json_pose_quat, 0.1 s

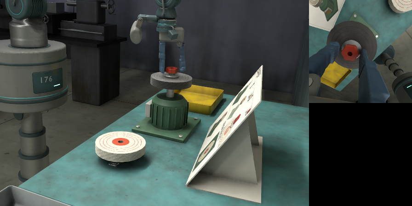R 662 142 222, 2 0 -100, -79 -62 -1, 55. Camera 1328 -778 489, -57 75 -33, 78 62 5
{"arm": {"position": [0.662, 0.142, 0.222], "rotation": [0.004, -0.899, 0.438, -0.007], "gripper": 0.055}}

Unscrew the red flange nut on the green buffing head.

{"arm": {"position": [0.657, 0.156, 0.222], "rotation": [0.002, -0.746, 0.666, -0.003]}}
